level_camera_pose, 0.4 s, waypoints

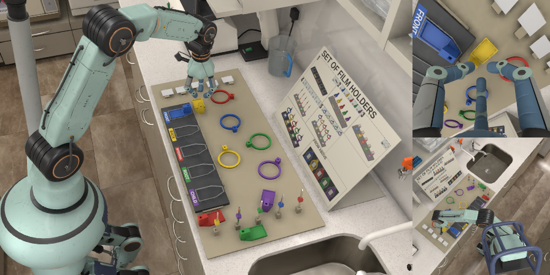R -31 1010 1138, -3 100 -2, 88 3 48, 23, tips 0 -20 145, 16 9 145, -17 10 145. Base. Camera 1086, -1 74 68, 100 1 0
R492753534497600498588503548023t500500500i500500500m500500500 B500500500

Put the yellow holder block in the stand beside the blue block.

R493753529492600497599507492021t500502500i499500501m501500501
